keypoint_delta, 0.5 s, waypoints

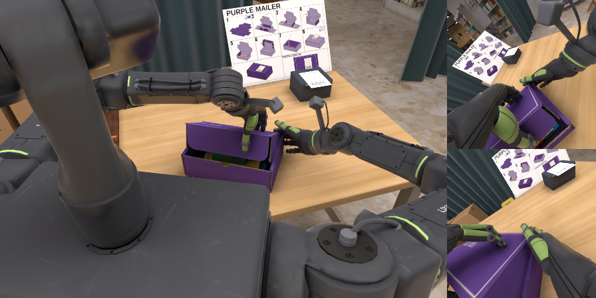R 89 584 683, -89 46 1, 17 31 94, 29, tips 56 104 74, 27 143 97, 4 153 102, -18 146 97, -39 121 88. L 47 528 669, 0 100 0, -47 0 -88, 81, tips 14 2 124, 21 -94 125, 4 -95 125, -12 -95 122, -28 -95 107. Base. Camera 1461, -4 64 76, 100 6 0

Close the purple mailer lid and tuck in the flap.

R500500500500502504498499496t499499501i500499500m501499502r500499501l499502497 L496513496517506530499493503t501491500i500500500m500500500r500500500l500500500 B500500500
